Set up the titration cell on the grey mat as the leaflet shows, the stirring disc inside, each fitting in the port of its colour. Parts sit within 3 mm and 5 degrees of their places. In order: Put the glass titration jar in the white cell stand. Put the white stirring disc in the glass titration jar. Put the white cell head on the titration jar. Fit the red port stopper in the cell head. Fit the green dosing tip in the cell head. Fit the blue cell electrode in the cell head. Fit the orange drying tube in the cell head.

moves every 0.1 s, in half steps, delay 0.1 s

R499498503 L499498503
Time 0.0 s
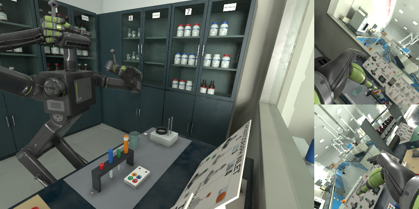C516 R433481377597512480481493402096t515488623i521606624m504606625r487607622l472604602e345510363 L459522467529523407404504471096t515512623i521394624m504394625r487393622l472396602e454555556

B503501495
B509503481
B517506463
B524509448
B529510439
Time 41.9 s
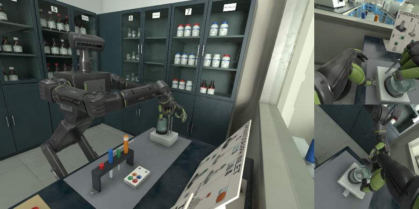C516 R510581455501600500538500592040t515512616i515588620m506544569r490540560l478540555e437547400 L532588474484569430402500522067t516494624i524412625m506413625r490460566l479461559e477564579

R497496500t502481503m500499505r500500502l501499504
R497484500t500491499r500500502
R497472500r500500502
R497466500t499498500r500500502l500500501
R496468498t499498500r500500502
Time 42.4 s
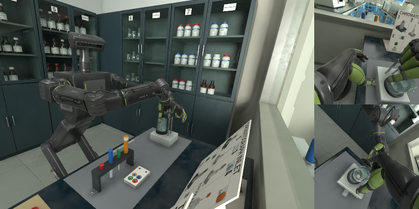C516 R511578455501600500538500592069t516490623i515604624m506543574r490540564l479539559e437545401 L532588474484569430402500522067t516494624i524412625m506413625r490460566l479461559e477564579

R496480498r500500502
hold
hold
hold
Lt519495501i500489499m500495501r500500502
Lt544467494i501476494m500480501r499499521l500501507
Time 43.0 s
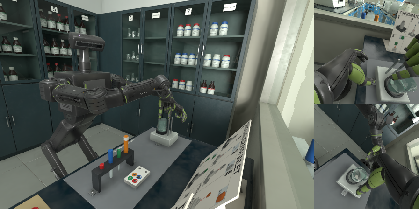C516 R510574455501600500538500592071t515488623i515604624m506543574r490540566l479539559e437544401 L532588474484569430402500522067t516494624i524412625m506413625r490460566l479461559e477564579

Lt555442477i502455480m499457494r496469550l496491531
Lt536424459i502455473m498448484r492417544l487456544
Lt500429455i501470480m498460481r493398511l478422522
Lt485454468r496423482l483426496
Lt487479485i500496496m500491491l493458484
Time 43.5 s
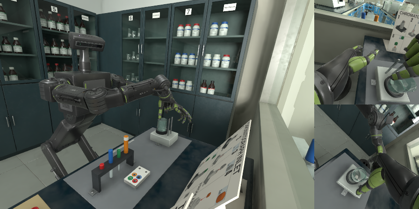C516 R510574455501600500538500592071t515488623i515604624m506543574r490540566l479539559e437544401 L532588474484569430402500522038t570410583i526358600m505355611r483372613l462405603e477564579

Lt492493496m500493493r500492492l501488491
Lt506508507i500499498m500506505r501505505l503501502
Lt509507504m499505505r502505505l504501502
Lt508505501r502505505l501501502
Lt508504499m499506505r501505505l497505504
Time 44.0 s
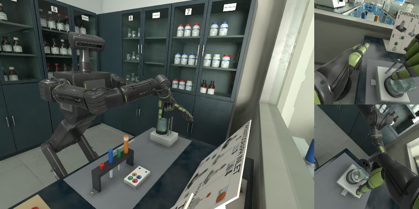C516 R510574455501600500538500592071t515488623i515604624m506543574r490540566l479539559e437544401 L532588474484569430402500522033t566404579i526357597m504355610r484361603l463382591e477564579

Lt506505501m498506505r498506505l497505504
Lt507505500m496506505r496506505l497505504
Lt507507502m498506504r496506504l497505504
Lt508511505m501506504r496506504l497505504
Lt507512507m503506504r497506504l497505503
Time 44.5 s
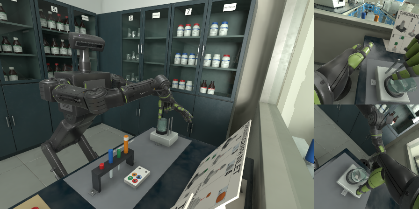C516 R510574455501600500538500592071t515488623i515604624m506543574r490540566l479539559e437544401 L532588474484569430402500522036t576411579i526357597m501363616r481369610l458389597e477564579

Lt506512507m502506504r498506504l498506503
Lt506513506m501506504r499506504l498506503
Lt505512505m500507504r500506504l498506503
Lt505511505m500507503r501506503l498506503
R497498497501504501500 L497496500503502500500t505512504m500507503r501506503l498506503
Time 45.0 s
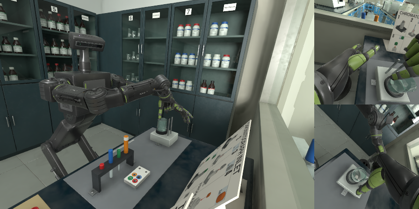C516 R510574455501600500538500592071t515488623i515604624m506543574r490540566l479539559e437544401 L532588474484569430402500522051t586431589i526357597m503374623r478379617l454399602e477564579

R497496494503516506500 L496490498508508503500t504512504m500507503r501506503l498506502
R495494488504528510500e492492486 L496484496515516508500t501508504m500507503r501506503l500506502e509494492
R490492480507534510500e487492474 L492480494518520508500t501509504m500507503r501506503l501505502e522484471
R484490471508534512500e480496467 L486476494518522508500t501509503m500507502r501507503l502505502
R482488462509534510500 L480474496520520506500t501510503m500507502r501507502l502505502
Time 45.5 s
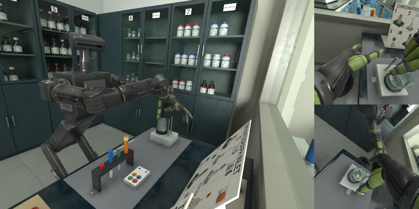C516 R509573452494600505557500582071t515488623i515604624m506543574r490540566l479539559e434542395 L530585474473575440406492533060t589445595i526357597m503383627r480388621l453407605e481561574

R479486457509534510500 L476474498521520508500t501510503m500507502r501507502l501505502
R477484451509534510500 L475472499520520506500t504511500m500507502r501507502l501505502
R474484445510534507500 L473472497520520506500t504511500m500507502r501507502l501505501
R469482439510534507500 L470472497521520505500t503511500m500507501r501507502l502505501
R467480435511534509500 L468470497521520505500t502511501m501507501r501507501l502505501
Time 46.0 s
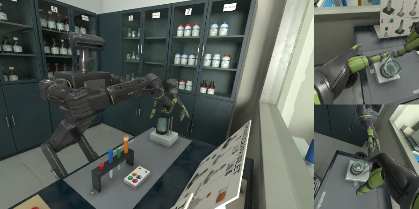C516 R503570439488598517580500560071t515488623i515604624m506543574r490540566l479539559e424543381 L524579475458582462414478547070t593460597i526357597m503394630r481399624l456415608e485555567

R466478431512534508500e447494451 L465470497520520504500t500511502m501507501r501507501l502505501e509488478
R465480429511534506500e441494451 L466472499520520504500t500511501m500507501r501507501l502505501e514476471
R462478426513534505500e442496455 L465472497520520504500t498509502m500507501r501507501l502505501
R462478423513532505500e437500458 L465472497521520502500t499510502m500507500r501507501l502505501
R462478423514532503500 L463474498521520502500t502511499m500507500r501507500l502505500
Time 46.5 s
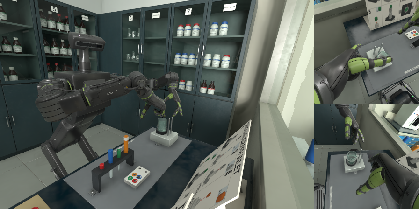C516 R494564418491594533596500528071t515488623i515604624m506543574r490540566l479539559e407542368 L514571475450586489426464557081t592477600i526357597m504406631r483411626l459423610e489548559

R461480425514534503500 L463478498521520502500t502512498m500507500r501507500l502506500
R461480425513534502500 L465480497520520501500t498510501m500507500r501507500l501506500
R461480425513534502500 L466480499520520501500t497511502m500507500r501507500l501505500
R462482429513534502500 L469484499521520499500t497511501m500507500r501507500l502505500
R463482431513534499500 L470486497521520499500t497510500m500507499r501507499l502505500
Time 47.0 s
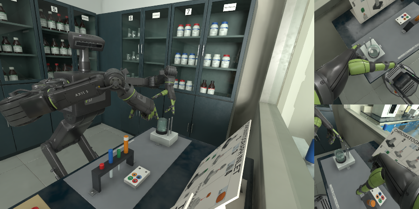C516 R485559400501589545600500498071t515488623i515604624m506543574r490540566l479539559e388543360 L506567476449585513437453562091t591492601i526357597m504416631r484420626l461431610e492542550

R466484433513532499500e437498487 L473488497521520499500t496509501m500507499r501507499l502505500e504470466
R466486436513534499500e438496489 L476492500520520498500t496510500m500507499r501507499l502505499e501462475
R467488443513534496500e441500492 L479496501520520498500t498509499m500507499r501507499l502505499e500462473
R470490449512534495500 L483502499520520498500t495507502m500507499r501506499l500505499e500466467
R475494455512534495500 L487506498520520495500t493504504m500507498r501506498l499505498e498470469
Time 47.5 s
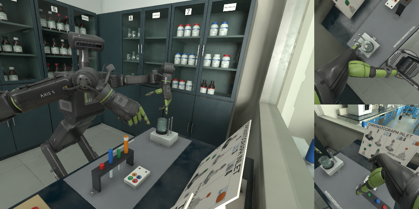C516 R476556382519583553594500466071t515488623i515604624m506543574r490540566l479539559e371543357 L499565476455580538448441562096t587506600i526357597m504427630r486431624l464439609e492533542

R478496461512534495500 L492508500519518497500t493503505m500507498r501506498l498505498e497470473
R479500468512534495500 Lt493502505m500507498r501506498l498504498
R481502477512534492500 Lt493502505m500506498r501506498l498504498
R488504487510534491500 Lt494501504m500506498r501506498l498504498
R492506494509530492500 Lt494501503m500506498r501506498l498504498
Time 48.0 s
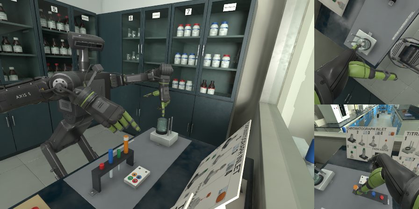C516 R472556372544574551576500436071t515488623i515604624m506543574r490540566l479539559e358543357 L498566476460576551453436561096t575511608i526357597m504438627r487441621l464443606e492529538

R496502498504518496500 Lt494501503m500506497r500506498l498504498
R497500500 Lt494501503m501506497r500506497l498504498
Lt493502503m501506497r501506497l498504498
R498498504 Lt492501503m500506497r501506497l498504498
Lt492501503m500506497r501506497l498504498
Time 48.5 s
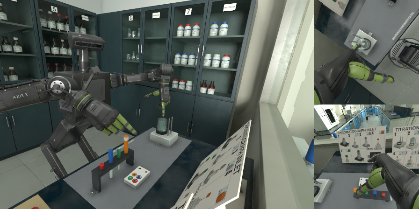C516 R471556371549572549571500430071t515488623i515604624m506543574r490540566l479539559e356544357 L498566476460577551453436561096t565513613i526357597m505447622r488450617l466445604e492529538

Lt492501504m500506497r501505497l498504498
R500498506 L498498504t491500504m500506497r501505497l498504498
R501498507 L500500506t491500504m500506496r501505497l498504498
L500500506t492500503m500505496r500505496l497504498
Lt493501502m500505496r500505496l497504498
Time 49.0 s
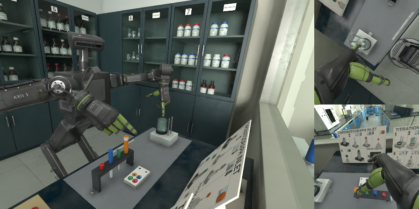C516 R472556372549572549571500430071t515488623i515604624m506543574r490540566l479539559e357544357 L498566476460577551453436561092t551513618i526357597m505456617r489459612l468446602e492530539

Lt493501502m500505496r501505496l497504498
Lt493501502m500505496r501505496l497504498
L500502503t493500502m499505496r500505496l497504498
L503512500t493500502m500505496r501504496l497504498e499492499
L507522499t493500501m500505496r501504496l497504498e499490496
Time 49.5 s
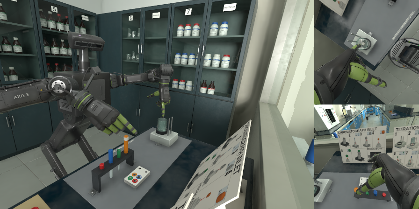C516 R472556372549572549571500430071t515488623i515604624m506543574r490540566l479539559e357544357 L499568476460576551453436561089t541514621i526357597m504464611r490466606l468447600e491529539

L507530496t493500501m500504495r501504496l497504497e500502497
L506534497t492500501m500504495r500504496
L504536499t489499501m501504495r500504495l497504497
R498496504 L504536499t488499501m501504495r500504495
L504536499t488499501m501504495r501504495l497504497
